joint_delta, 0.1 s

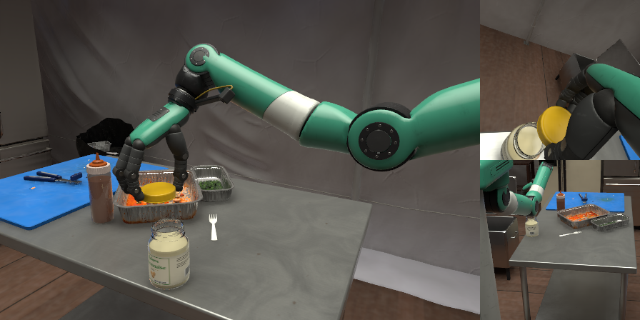R joints 4 60 52 33 -93 -58, 855 73 206, 0 0 -100, 48 88 0, 63, tips 21 13 153, 30 97 155, 6 95 154. Camera 430 576 450, 42 -87 -28, -90 -44 2

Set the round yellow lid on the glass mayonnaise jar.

R501497505501500501485t502525497i500483498m500491498
